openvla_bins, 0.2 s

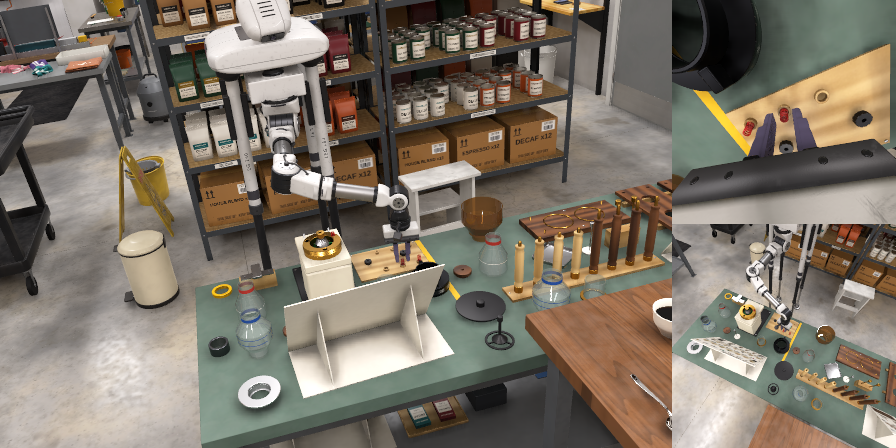R 220 111 1981, 11 86 49, -99 12 1, 24. Base. Camera 1117, -12 -87 -48

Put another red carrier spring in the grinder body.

128 130 129 128 128 128 57 128 128 128
